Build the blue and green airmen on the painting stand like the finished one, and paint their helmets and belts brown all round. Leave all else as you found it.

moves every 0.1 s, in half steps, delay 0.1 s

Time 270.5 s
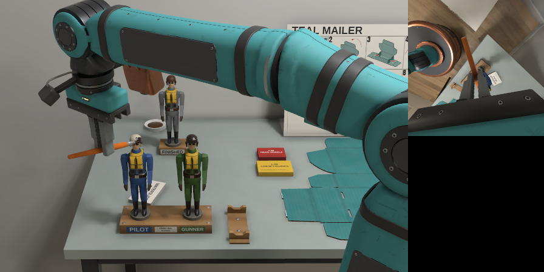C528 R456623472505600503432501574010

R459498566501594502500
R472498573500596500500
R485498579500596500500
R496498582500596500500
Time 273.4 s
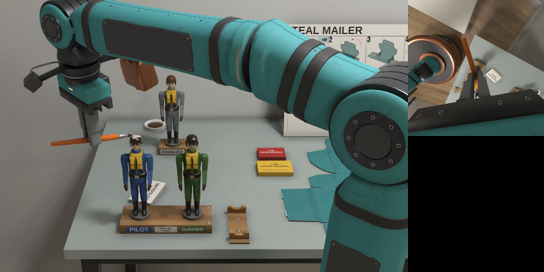C528 R455622474504600505425500567010

R565498458498404499500
R570500469500404500500
R574500481500404500500
R574500493500404500500
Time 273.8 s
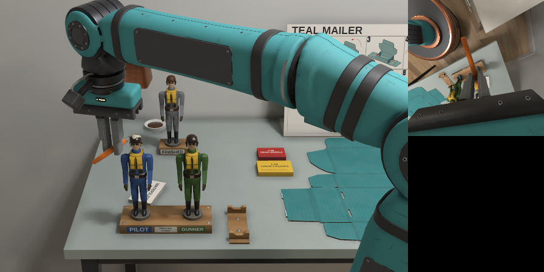C528 R467622467501600506400500509010

R575498506500404500500
R574498518498404499500
R569498529498404499500
R562496538497406495500
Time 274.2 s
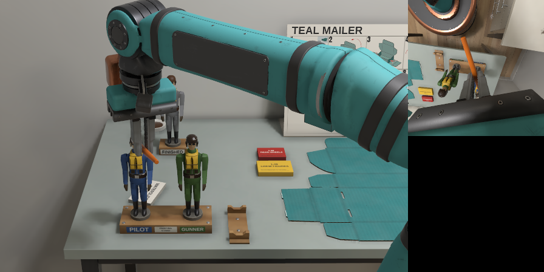C528 R480622469496600505414499449010

R556494546498406493500
R549492557496404491500
R538490564495402488500
R527492568497404489500
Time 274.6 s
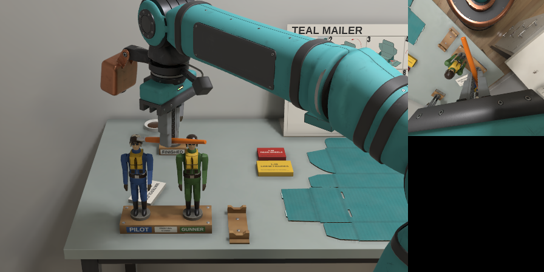C528 R490621478498600501460500408010

R517496569500404494500
R506502570500404500500
R495506571500402506500
R484508572497402510500
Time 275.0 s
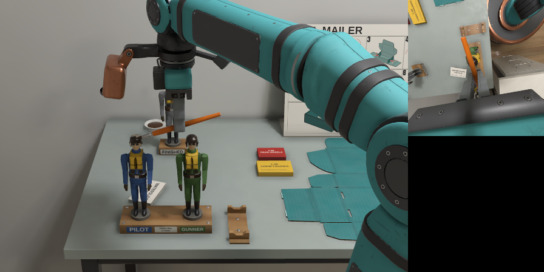C528 R492620491500600499522499403010

R475506570497404510500
R461504566496404505500
R448502561498404501500
R439500550500404500500
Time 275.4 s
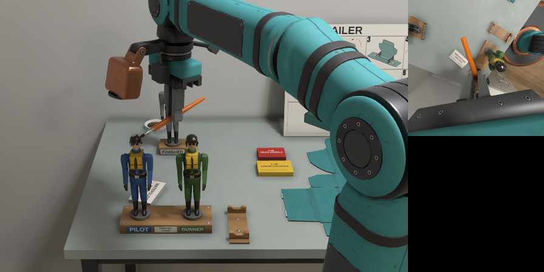C528 R487622504496600495576500435010

R432500537500404500500
R427500524501404502500
R424500513501404502500
R421500499502404501500
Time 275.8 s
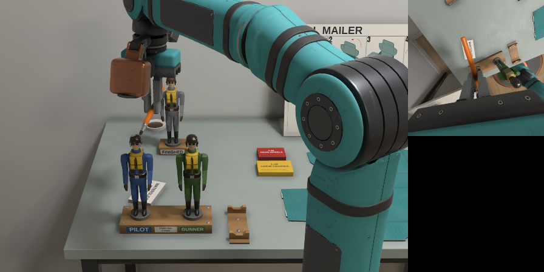C528 R474622511500600493600500493010

R425498488502410501500
R448492492502440501500
R476488504501474502500
hold
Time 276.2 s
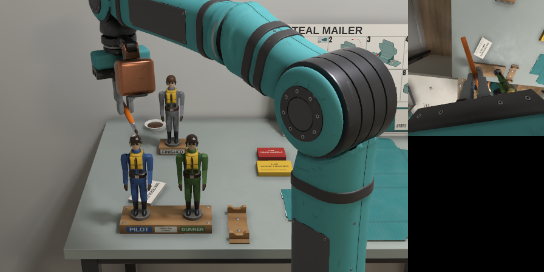C528 R462621511503600494591500541010

hold
R500498500500500500500
hold
hold
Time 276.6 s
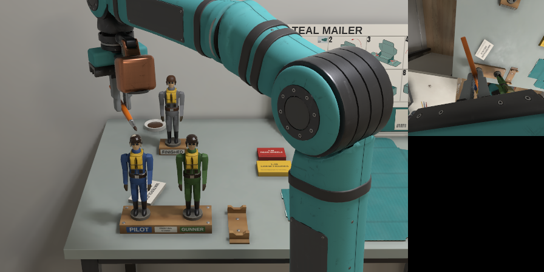C528 R462621512502600494591500542010

hold
R506474516500506500500
R514454541502516499500
R526452582503536497500
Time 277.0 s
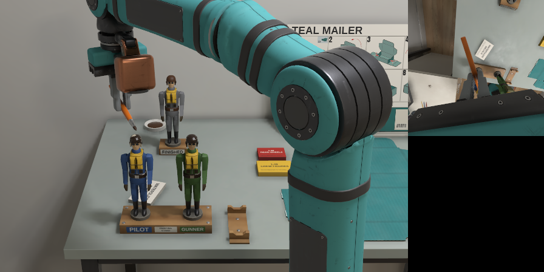C528 R462618514502600494592500540010

R533466615506552493500
R542482636508566492500
R542494642511572489500
R543502640514578487500
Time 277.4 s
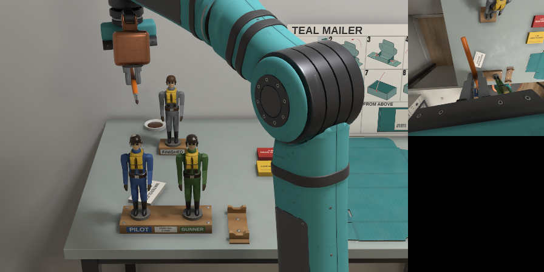C528 R468613535505600497600495506010

R541512640514582487500
R542522636518586488500
R542532634520586489500
R538542628522584487500
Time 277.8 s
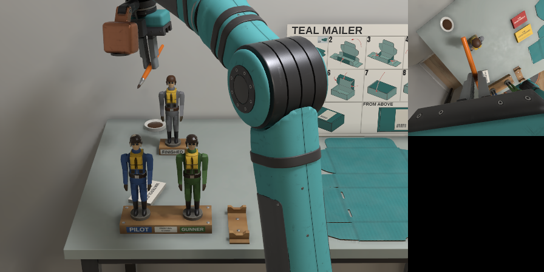C528 R476616562512599501588489454010

R537556624522584487500
R535574615526584488500
R533588606528582489500
R529604591527576491500
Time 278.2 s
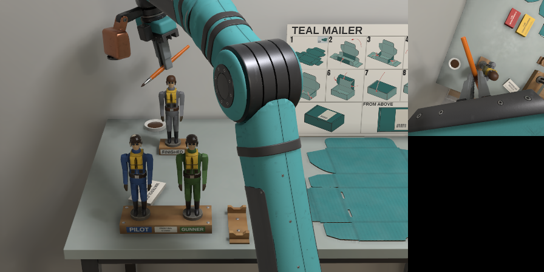C528 R483628585522597505550494413010

R523616575527572491500
R517626552527562493500
R510624532524552494500
R505606512518536496500
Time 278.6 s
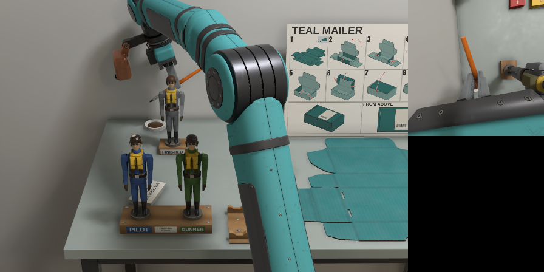C528 R487650599531595509507508401010

R501578502511520499500
R497546497504508499500
R499526498
R499512498
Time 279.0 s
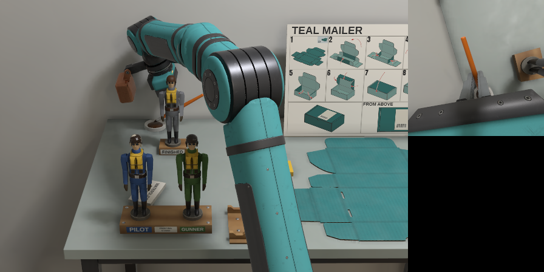C528 R488664600533594511494514401010

hold
hold
hold
R499472496
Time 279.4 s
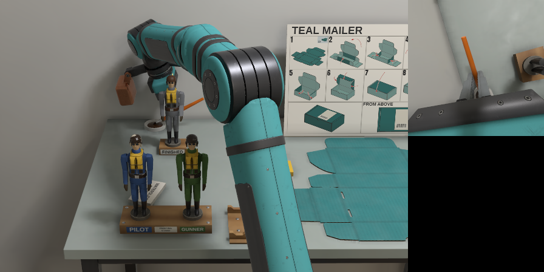C528 R488665600533594511494514401010

R497440495498496499500
R498400485497492503500
R499376475494486507500
R499368458491482510500
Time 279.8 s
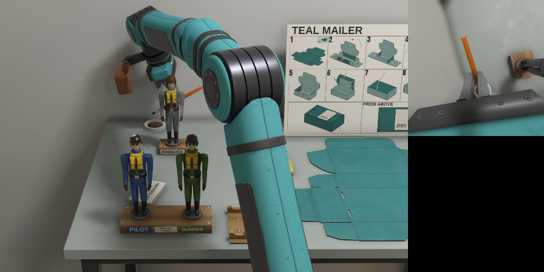C528 R487650598531595511498512401010

R497374441489478511500
R496386422489476511500
R497396406489474511500
R497412389489474511500
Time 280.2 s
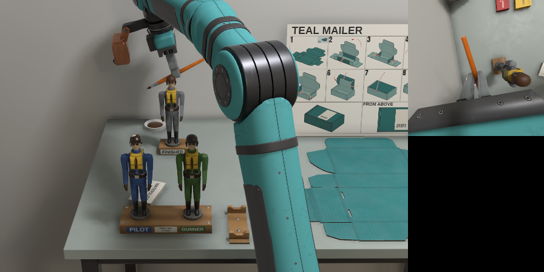C528 R487628585522597508513505401010

R496426379489472511500
R496440368491472512500
R497452365491472512500
R498466361491472512500
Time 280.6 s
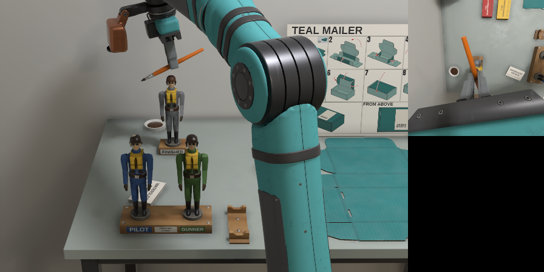C528 R486616562514599506531501405010

R497478360491470512500
R495488358493472511500
R498496356495474511500
R497508358495474509500
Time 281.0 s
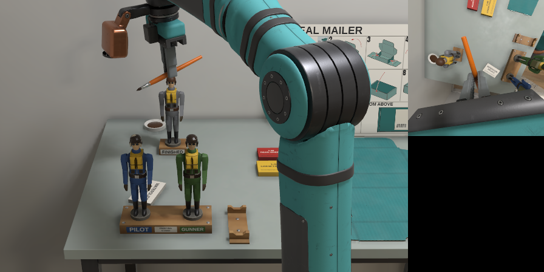C528 R486614536506600503548500412010

R498518363496476507500
R499532375496480505500
R500542394496484505500
R499542427497488503500
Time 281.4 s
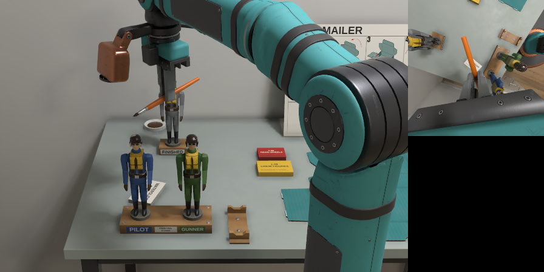C528 R486619512502600502560501420010

R499536458498492501500
R500522484
hold
hold
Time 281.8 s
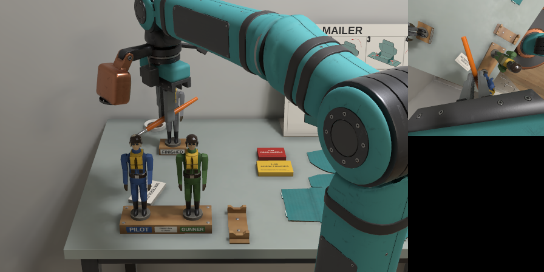C528 R485625507501600501563500422010

hold
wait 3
R501500488
R501498480502500499500
R503498482
